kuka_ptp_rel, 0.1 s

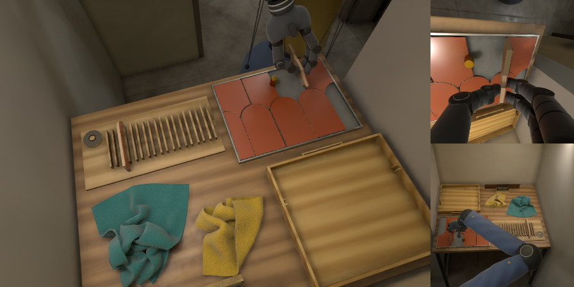R joints 109 22 -105 119 -46 6 57, 613 180 103, 2 49 -87, -70 63 34, 3, tips 0 -12 175, 15 14 178, -15 12 178. Torso joints 527. Base. Camera 1184 265 711, -36 -25 -90, -52 85 -3

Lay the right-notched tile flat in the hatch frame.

PTP_REL {A1 -0.10, A2 -0.10, A3 -0.02, A4 -0.02, A5 0.02, A6 -0.13, A7 0.01}
GRIP(0.0)
